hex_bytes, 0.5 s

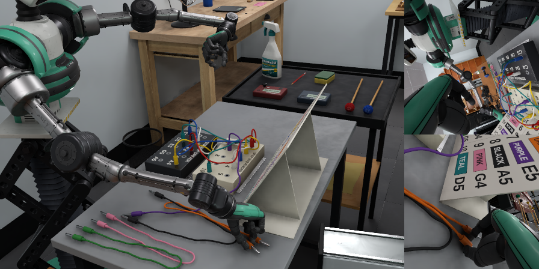R 66 735 821, 16 97 -19, 77 0 64, 1, tips 15 36 124, 16 59 126, 7 44 65, -10 41 57, -21 40 52. L 25 476 1451, 24 43 -87, 96 1 27, 8, tips 15 -30 124, 15 -63 125, 6 -43 74, -10 -40 66, -22 -39 59. Base. Camera 1550, -3 46 89, 100 7 0

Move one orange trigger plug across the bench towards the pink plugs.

7DE7E961E815803864FFF80080080080080080080180D7F87F981F7EE7FB80D802800800800800800800E94800800800800800800800800800800800800800800800800800800
